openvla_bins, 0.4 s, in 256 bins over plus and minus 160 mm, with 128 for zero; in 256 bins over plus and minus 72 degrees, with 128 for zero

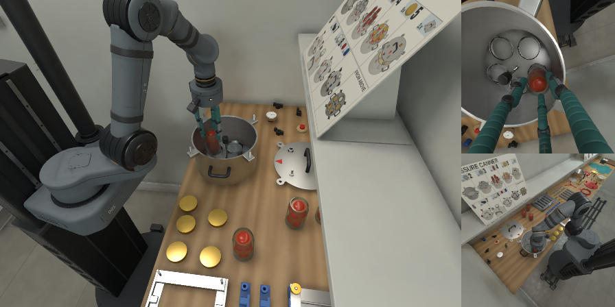R -69 -79 920, 3 70 71, -96 22 -17, 50. Base. Camera 712, -4 -70 -72

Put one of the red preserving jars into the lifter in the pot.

128 132 132 128 128 128 80 128 128 128
